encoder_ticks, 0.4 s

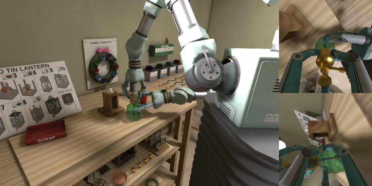R joints 57 -18 -91 78 -147 18 46, 321 438 76, -1 98 -21, -50 -19 -85, 49, tips 0 -8 147, 9 2 147, -69 39 148. L joints 150 12 134 131 29 28 -141, 285 443 126, 0 0 -100, 57 -82 0, 38, tips 0 25 147, 24 -14 146, -25 -14 147. Torso joints 349. Base. Camera -471 429 450, 93 -1 -37, 0 -100 2
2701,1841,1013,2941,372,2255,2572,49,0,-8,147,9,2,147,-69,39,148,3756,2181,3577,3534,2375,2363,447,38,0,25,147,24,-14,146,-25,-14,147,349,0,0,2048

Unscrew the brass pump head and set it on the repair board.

2700,1841,1012,2940,373,2253,2572,34,0,-7,146,-7,7,141,-52,30,153,3731,2160,3556,3535,2444,2392,493,22,0,0,134,-7,3,128,7,5,127,349,0,0,2048
